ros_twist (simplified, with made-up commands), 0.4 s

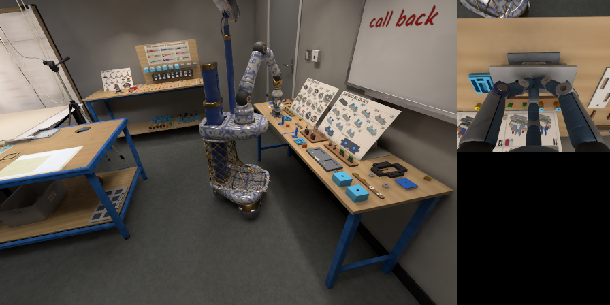R 272 378 798, 0 1 -100, 11 99 1, 1, tips 0 -9 146, 7 4 146, -8 4 147. Base. Camera 338 -1317 1392, -26 81 -53, 96 25 -9

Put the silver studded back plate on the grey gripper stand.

twist: {linear: {x: 0.003, y: 0.003, z: -0.020}, angular: {x: 0.00, y: 0.00, z: 0.02}}
gripper: {position: 0.000}
thumb: {thumb_x: 0.000, thumb_y: 0.000, thumb_z: 0.000}
index: {index_x: 0.000, index_y: 0.000, index_z: 0.000}
middle: {middle_x: 0.000, middle_y: 0.000, middle_z: 0.000}
cmd_vel: {linear: {x: 0.000, y: 0.000}, angular: {z: 0.000}}
